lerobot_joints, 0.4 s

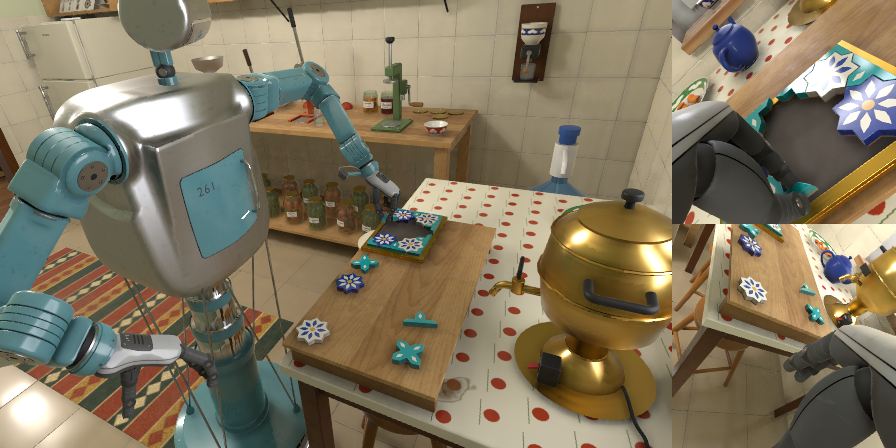R joints -16 43 34 126 82 -91 -45, 307 -369 196, 0 0 -100, 57 82 0, 96, tips 15 -12 123, 21 106 124, 4 106 125. L joints 84 92 -120 122 24 -31 70, 363 406 110, -1 -5 -100, -100 -1 1, 0, tips 15 -35 124, 16 -55 125, 7 -44 63. Torso joints 339. Base. Camera 750 -607 694, -42 77 -48, 89 45 -8
{"right_j1.pos": -15.6, "right_j2.pos": 42.6, "right_j3.pos": 34.1, "right_j4.pos": 125.7, "right_j5.pos": 82.0, "right_j6.pos": -90.9, "right_j7.pos": -44.5, "right_grip.pos": 100, "right_thumb_x.pos": 15.1, "right_thumb_y.pos": -12.1, "right_thumb_z.pos": 123.1, "right_index_x.pos": 21.2, "right_index_y.pos": 105.7, "right_index_z.pos": 124.2, "right_middle_x.pos": 4.1, "right_middle_y.pos": 106.3, "right_middle_z.pos": 125.3, "left_j1.pos": 84.4, "left_j2.pos": 92.3, "left_j3.pos": -119.8, "left_j4.pos": 122.0, "left_j5.pos": 24.2, "left_j6.pos": -30.7, "left_j7.pos": 70.2, "left_grip.pos": 0, "left_thumb_x.pos": 15.2, "left_thumb_y.pos": -34.7, "left_thumb_z.pos": 124.1, "left_index_x.pos": 16.1, "left_index_y.pos": -55.2, "left_index_z.pos": 125.5, "left_middle_x.pos": 6.6, "left_middle_y.pos": -44.1, "left_middle_z.pos": 63.2, "t1.pos": 338.8, "forward.pos": 0.0, "left.pos": 0.0, "turn_left.pos": 0.0}

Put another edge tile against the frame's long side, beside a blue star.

{"right_j1.pos": -15.6, "right_j2.pos": 42.6, "right_j3.pos": 34.1, "right_j4.pos": 125.7, "right_j5.pos": 82.0, "right_j6.pos": -90.9, "right_j7.pos": -44.5, "right_grip.pos": 100, "right_thumb_x.pos": 15.0, "right_thumb_y.pos": -12.0, "right_thumb_z.pos": 123.1, "right_index_x.pos": 21.2, "right_index_y.pos": 105.6, "right_index_z.pos": 124.3, "right_middle_x.pos": 4.0, "right_middle_y.pos": 106.3, "right_middle_z.pos": 125.3, "left_j1.pos": 84.0, "left_j2.pos": 91.4, "left_j3.pos": -120.2, "left_j4.pos": 120.9, "left_j5.pos": 22.7, "left_j6.pos": -30.0, "left_j7.pos": 71.8, "left_grip.pos": 0, "left_thumb_x.pos": 16.1, "left_thumb_y.pos": -41.7, "left_thumb_z.pos": 121.5, "left_index_x.pos": 17.1, "left_index_y.pos": -46.6, "left_index_z.pos": 122.5, "left_middle_x.pos": 6.6, "left_middle_y.pos": -44.1, "left_middle_z.pos": 63.0, "t1.pos": 338.9, "forward.pos": 0.1, "left.pos": 0.0, "turn_left.pos": 0.0}
